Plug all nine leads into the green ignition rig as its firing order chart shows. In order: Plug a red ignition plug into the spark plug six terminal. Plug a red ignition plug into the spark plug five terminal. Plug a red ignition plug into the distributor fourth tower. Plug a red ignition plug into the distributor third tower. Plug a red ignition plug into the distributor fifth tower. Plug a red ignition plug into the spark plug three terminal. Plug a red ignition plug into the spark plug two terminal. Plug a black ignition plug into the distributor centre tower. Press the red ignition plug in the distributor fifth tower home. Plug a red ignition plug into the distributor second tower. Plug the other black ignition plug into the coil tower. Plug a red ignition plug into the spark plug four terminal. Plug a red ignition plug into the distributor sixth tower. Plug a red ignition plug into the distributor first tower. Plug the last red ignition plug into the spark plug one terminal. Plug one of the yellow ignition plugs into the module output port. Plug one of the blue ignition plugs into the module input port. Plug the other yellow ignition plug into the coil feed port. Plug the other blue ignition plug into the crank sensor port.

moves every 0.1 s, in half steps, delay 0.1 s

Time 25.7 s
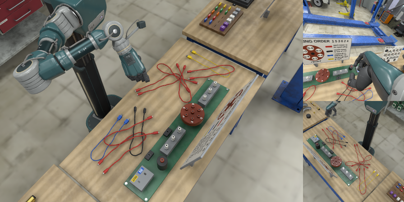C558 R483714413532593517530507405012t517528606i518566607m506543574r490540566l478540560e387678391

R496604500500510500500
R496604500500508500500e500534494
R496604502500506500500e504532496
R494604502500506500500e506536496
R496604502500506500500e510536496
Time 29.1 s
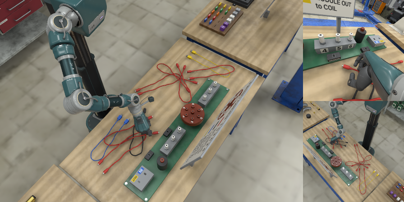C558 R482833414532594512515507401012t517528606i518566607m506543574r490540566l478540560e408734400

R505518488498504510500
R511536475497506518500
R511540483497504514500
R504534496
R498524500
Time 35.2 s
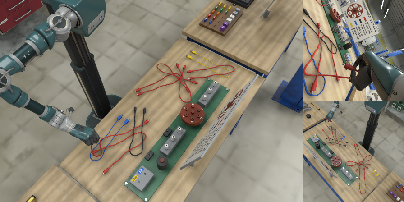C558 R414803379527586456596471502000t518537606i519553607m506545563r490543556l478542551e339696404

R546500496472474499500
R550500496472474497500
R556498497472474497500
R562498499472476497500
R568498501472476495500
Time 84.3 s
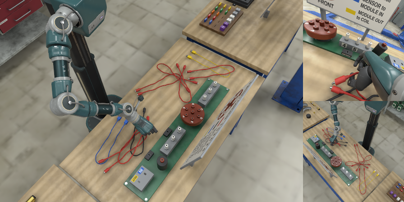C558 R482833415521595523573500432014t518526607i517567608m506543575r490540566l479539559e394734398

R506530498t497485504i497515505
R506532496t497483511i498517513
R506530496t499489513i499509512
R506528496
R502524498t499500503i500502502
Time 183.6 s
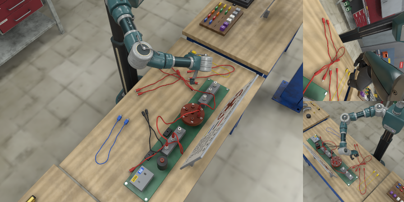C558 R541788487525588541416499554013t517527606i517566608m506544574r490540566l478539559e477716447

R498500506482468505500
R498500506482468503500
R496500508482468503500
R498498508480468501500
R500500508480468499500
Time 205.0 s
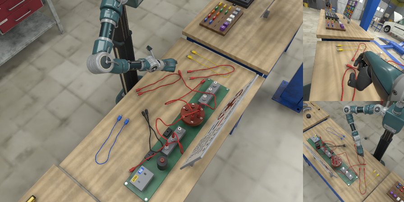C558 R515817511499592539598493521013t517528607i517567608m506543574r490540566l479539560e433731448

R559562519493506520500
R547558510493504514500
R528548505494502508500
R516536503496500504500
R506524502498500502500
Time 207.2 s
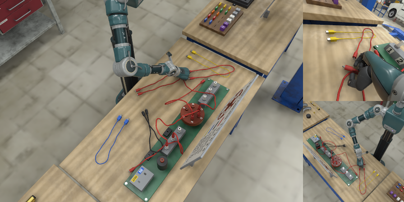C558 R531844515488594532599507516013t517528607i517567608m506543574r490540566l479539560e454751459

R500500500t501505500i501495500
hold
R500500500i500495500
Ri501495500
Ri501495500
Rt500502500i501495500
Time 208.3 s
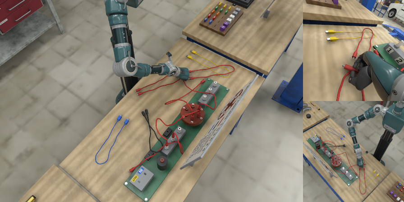C558 R531844514488594532599507516001t518535607i519557608m507544574r490540566l479539560e454750459

Rt501516490i503483490l501500497
Rt502518489i504483489m500500497r500500497
Rm500500497r500500497l501501497
R498496504m500500497r500500497
R498488504m500500497r500500497l500500498
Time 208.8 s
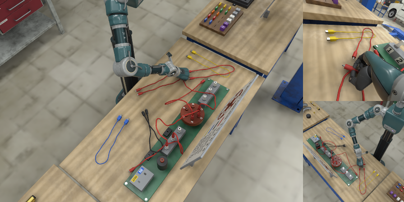C558 R531844514488594532599507516000t518536606i519553607m507544569r490540562l479540555e454750459

R500474502m500500497r500500497l500500498
R500456502
R500438504498500500500t502518490m500500497r500501497l500501498
R500418504496498498500
R502400504492498496500i504483489m500500497l500501498
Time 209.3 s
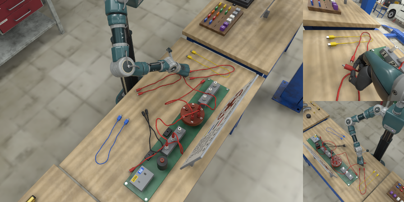C558 R531830514489595530599506516000t518536606i519553607m507544565r490541558l479541552e450746455

R504392500488496495500m500501498r499501499e487458473
R506392498484494493500e495456472
R510394496480494493500
R512398493476494491500t502518489r500502499l500501500
R514402489471492489500
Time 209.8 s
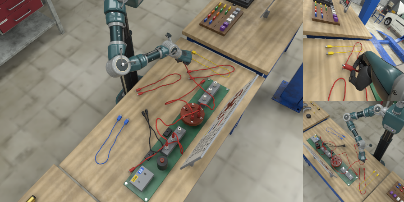C558 R533804512494599516598503519000t518536606i519553607m507545563r490541557l478541551e448738450

R513408487469490489500
R513420487469490487500
R513432485467492488500
R513444485465492488500
R515454485465490486500e520482493
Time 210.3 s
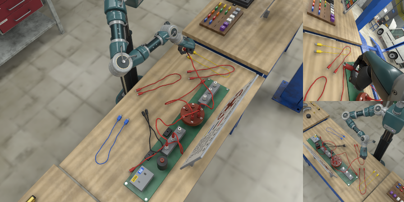C558 R538782506506599487596498527000t518536606i519553607m507545563r490543556l478542551e452731447

R515466483467490486500
R515474479467490486500
R515482479467490484500
R517488477467490484500
R517494477467490484500
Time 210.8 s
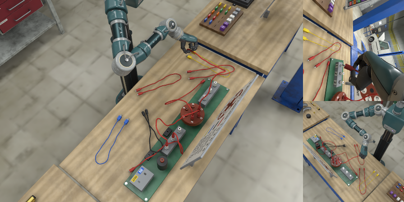C558 R543774499522589459593494537000t518536606i519553607m507545563r490543556l478542551e456729446

R517498475467490482500
R517500473467490482500
R517500473469492481500
R515500475469492481500
R515500473469490481500
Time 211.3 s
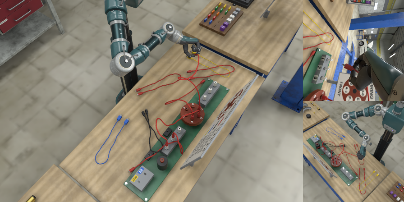C558 R548773490539568438588491546000t518536606i519553607m507545563r490543556l478542551e454731447

R517500473469490479500e484498499
R517500471469490479500
R517500469469490479500
R516502465471488479500
R520500461471486479500
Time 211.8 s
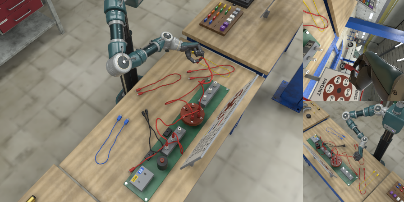C558 R554772480557536427581490558000t518536606i519553607m507545563r490543556l478542551e449732447

R522498457471486479500
R526498449473484479500
R527506441475480483500
R525528437482478491500e492488494
R521556439488478501500
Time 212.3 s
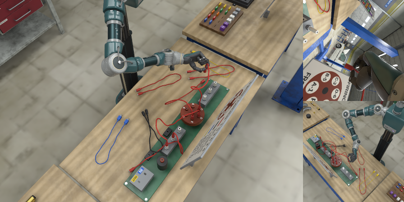C558 R561773467571511431570492571000t518536606i519553607m507545563r490543556l478542551e445731447

R516580453494482506500
R509594472496490508500
R503590486498494506500
R500574496498498504500
R498558500498500504500e523520511
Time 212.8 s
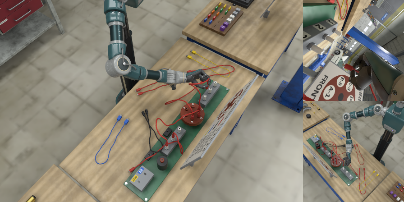C558 R565797457578511439561499579000t518536606i519553607m507545563r490543556l478542551e450737450

R498542502
R500522502
R498512504
R498506502
hold
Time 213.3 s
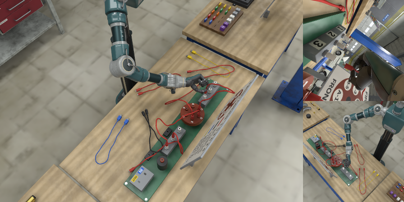C558 R564804457578512439562500579000t518536606i519553607m507545563r490543556l478542551e452739451

hold
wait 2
R502512502508500498500
R502526502514502495500
R502528502510502498500
R500518502
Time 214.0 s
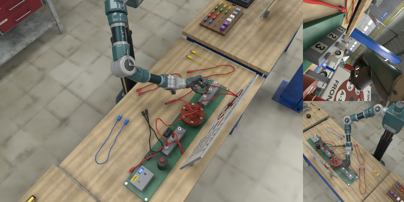C558 R565808457578514439562494578000t518536606i519553607m507545563r490543556l478542551e455742453

R498512502
R498510502500500500500
R498508504
R498508504502500498500
R496508502
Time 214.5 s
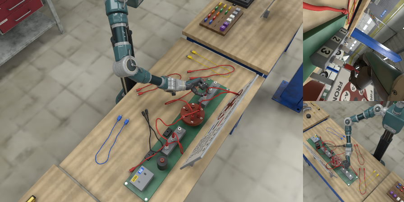C558 R565811457578515439562493578000t518536606i519553608m507545563r490543556l478542551e456744454

R494510502504500498500
R494516502504500498500
R492520502502500498500
R492522502502500500500
R492526500502500500500
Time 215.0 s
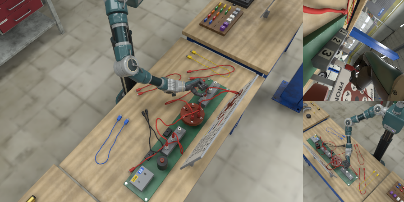C558 R565812457578514440562489578000t516537605i519554608m507545563r490543556l478542551e457745455

hold
R492518502500500502500
hold
hold
R492508504496500504500
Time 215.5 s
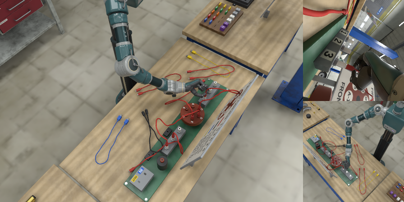C558 R565813457578514440562486577000t515537605i519554609m507545563r490543556l478542551e458746456

R494502504494500506500
R496496504494500506500
R498494504
hold
hold
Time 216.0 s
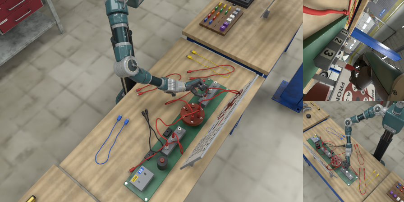C558 R565813457578515439562491578000t517537605i519554609m507545563r490543556l478542551e456745455

R496496504
Rt503517491i504482487
R498498504t502511494i503489491m500500502r500499502l501499501
Rt501500499i500502497m500500504r500499504l501498505
R498500504t500493502i499511499m500497507r500498508
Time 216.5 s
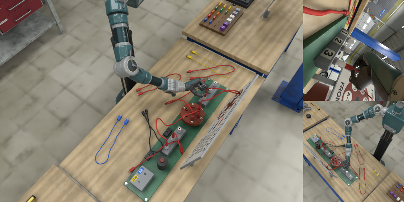C558 R564813457578515439562491578000t518537605i519555608m507545565r490542558l479541553e456745455

R498498504t500491502i499512500m499499508r500499505
R494496506t500492501i499510500l500500502
R488492505t500496500i500504500m500501504r500500502l500500502
R480484509t500499500i499500500
R477476513i500499500r500500502l500500502
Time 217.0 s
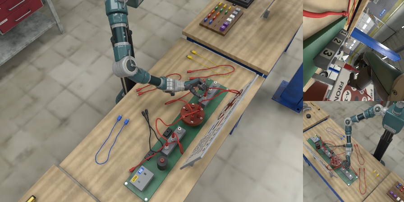C558 R562811458578515439562491578013t518528606i518567607m506543574r490541564l478540558e454744454

R478470505508500506500
R486468497518500509500r500499501l500499501
R490468490527504513500
R488474495531508517500
R486476497533510516500e481466483
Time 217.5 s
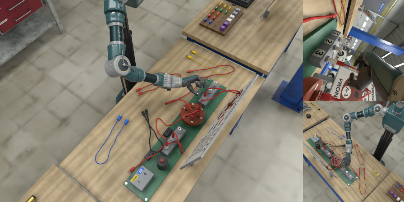C558 R558805457575530441565485574013t517528606i518566607m507543574r490540566l478539559e448737450

R486480501533512516500
R488486503531514517500
R490488504531514517500
R490490506531514515500
R490492508531516513500
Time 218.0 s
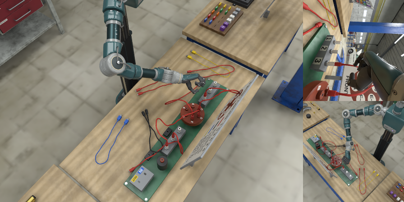C558 R554802457560560447577474558012t517528606i518566607m507543574r490540566l478539559e443729446

R490496510531518513500
R493494512531520513500
R493496514531520511500
R493498514531522511500
R493500516530522509500e512488495
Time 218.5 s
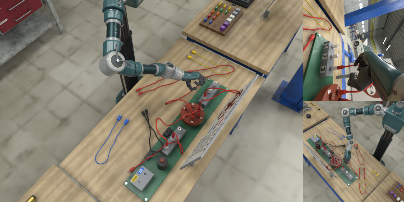C558 R552802459545578457588470537012t518528606i518566607m507543574r490540566l478539559e443726445

R495500518530522509500
R495498520530522507500
R497498522530522507500
R497498524530522505500
R499498526528524505500
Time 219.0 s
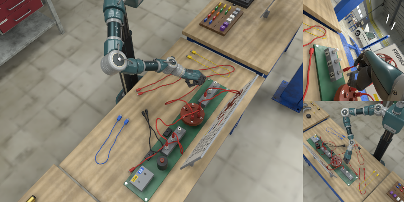C558 R550802465532591474595470509012t518528606i518566607m507543574r490540566l478539559e446723444

R499500530528524505500
R501500530530524505500
R502500532528524503500
R504500534526526503500
R504500538526526503500e518510505
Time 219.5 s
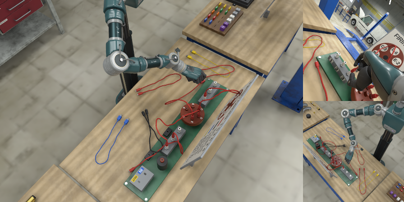C558 R550803474524597496594475477012t518528606i518566607m507543574r490540566l478539559e449726445

R506500538524528503500
R506502538522530503500
R506508540522530505500
R508512542522530505500
R510520542520532505500
